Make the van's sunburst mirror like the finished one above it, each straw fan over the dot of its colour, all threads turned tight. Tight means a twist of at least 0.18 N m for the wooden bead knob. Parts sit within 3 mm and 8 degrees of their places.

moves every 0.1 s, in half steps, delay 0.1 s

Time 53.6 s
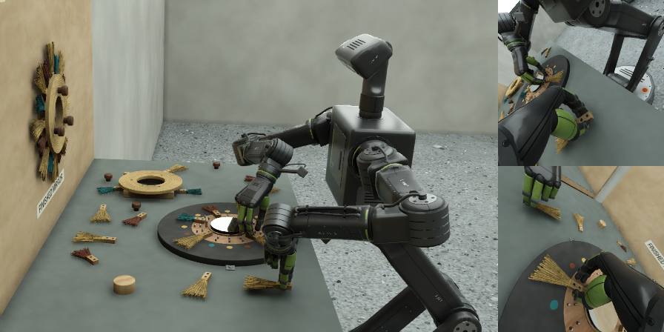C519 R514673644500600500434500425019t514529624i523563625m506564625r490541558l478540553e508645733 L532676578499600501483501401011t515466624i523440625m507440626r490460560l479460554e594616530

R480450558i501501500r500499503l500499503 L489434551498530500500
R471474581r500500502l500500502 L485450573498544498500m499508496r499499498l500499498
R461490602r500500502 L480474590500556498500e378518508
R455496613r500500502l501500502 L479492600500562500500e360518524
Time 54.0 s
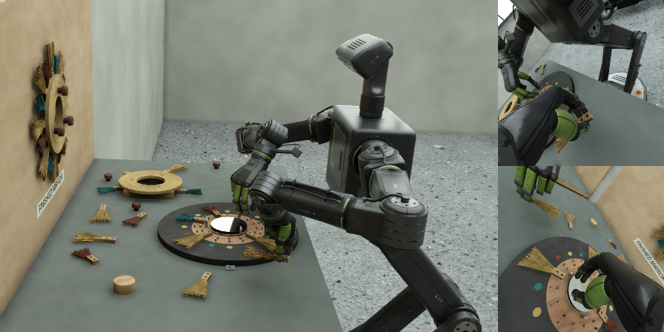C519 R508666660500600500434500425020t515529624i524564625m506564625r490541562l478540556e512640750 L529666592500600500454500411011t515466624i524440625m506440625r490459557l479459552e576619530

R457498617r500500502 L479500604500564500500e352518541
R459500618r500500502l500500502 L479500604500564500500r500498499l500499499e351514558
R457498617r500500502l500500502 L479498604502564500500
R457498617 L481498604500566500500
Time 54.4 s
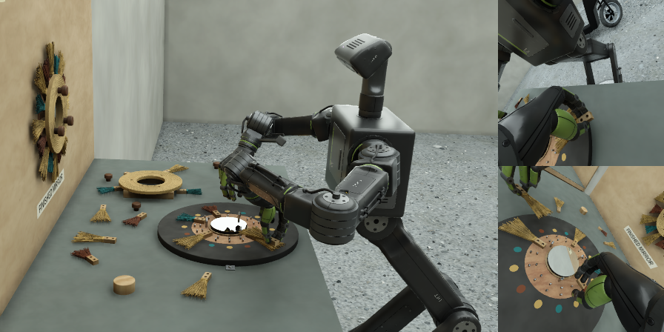C519 R499666685501600500434501425020t515529624i524564625m506564625r490541565l478539559e529636776 L524666614500600500418500443011t515466624i524440625m506440625r490458556l478458551e544622542

R457496617r500499501 L480498604500566500500
R457496617 L480498604502564500500
R457492617 L480498604502564500500e402496633
R460488610e562464536 L481498602500566502500e420482637
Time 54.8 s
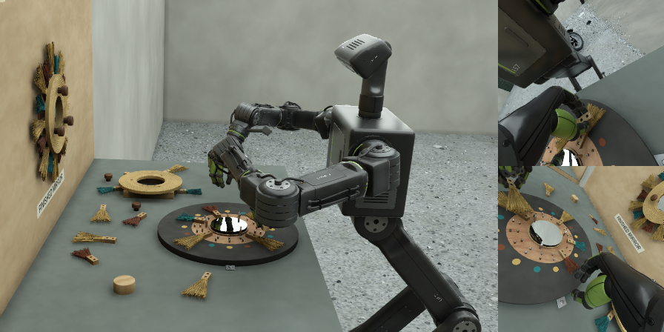C519 R489665711501600500434500425020t515529624i524564625m506564625r490540566l478539559e547629789 L520666637501600500401501488011t515466624i524440625m506440625r490458556l478458550e519623568

R466486594 L481498602500566502500e433458645
R474486573 L481498602502564500500
R484490548 L479498600502564500500e469446649
R491492525e510486503 L482496594502562502500e488462644
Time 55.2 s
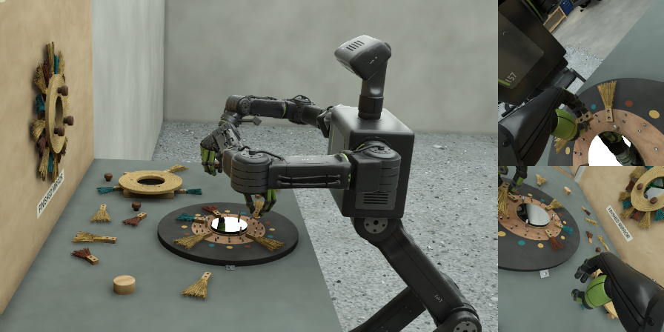C519 R483663728501600500434500425020t515529624i524564625m506564625r490540566l478539559e555624793 L516666660501600500407501536011t515466624i524440625m506440625r490458556l478458550e509615600

R497496508e502502500 L483498583502554502500e498488623
L490512565502542500500e504514597
R502494496e500500500 L493528541502528502500e506514565
L497548522502516502500e503522539
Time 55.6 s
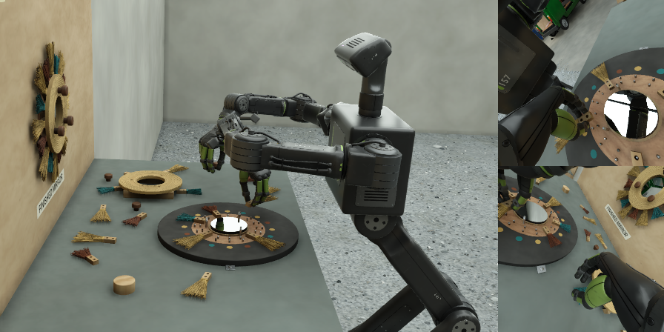C519 R482663729501600500434501425020t515529624i524564625m506564625r490540566l478539559e555623793 L512671675500600500424500565011t515466624i524440625m506440625r490458556l478458550e509615621

L501542506
L502524500500502500500
L502514498
L502506498
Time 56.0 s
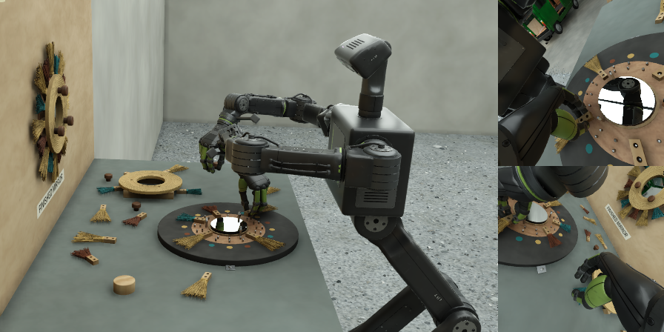C519 R482663729501600500434501425020t515529624i524564625m506564625r490540566l478539559e555624793 L512676676500600500425500566011t515466624i524440625m506440625r490457556l478458550e509618623

L502500498
hold
hold
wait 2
R503498494 L502498496
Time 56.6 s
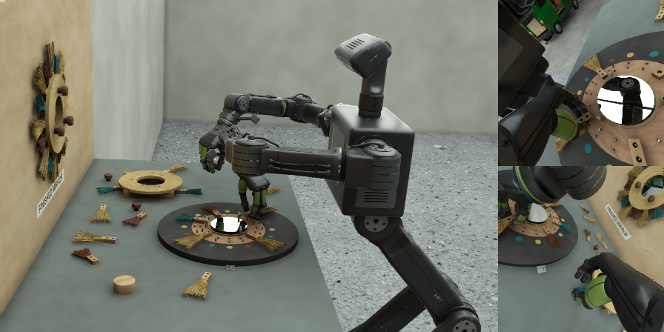C519 R482663729501600500434501425020t515529624i524564625m506564625r490540566l478539559e555624793 L512676676500600500425500566011t515466624i524440625m506440625r490457556l478458550e509619623

L503498494
hold
Lt501483494
hold
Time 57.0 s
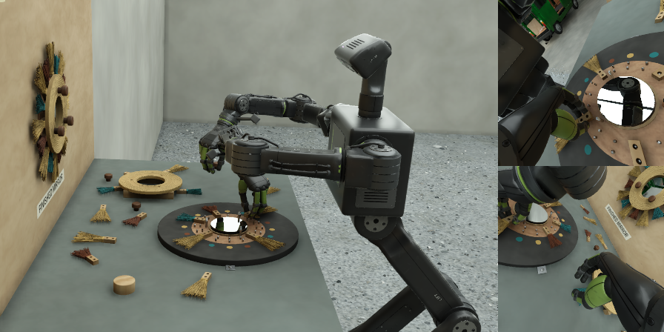C519 R483663728501600500434501425020t515529624i524564625m506564625r490540566l478539559e555624793 L512676675500600500425500566011t515466624i524440625m506440625r490457556l478458550e509619622

R502496498
L502500498
hold
L504502499
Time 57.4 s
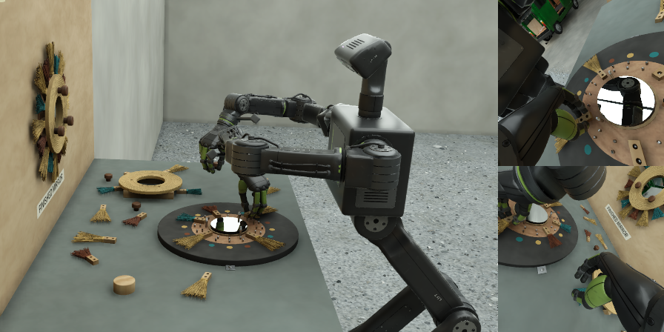C519 R483663728501600500434501425020t515529624i524564625m506564625r490540566l478539559e555624793 L512676675500600500425500566011t515466624i524440625m506440625r490457556l478458550e509619622

hold
L502504498
L502506498
L502508498
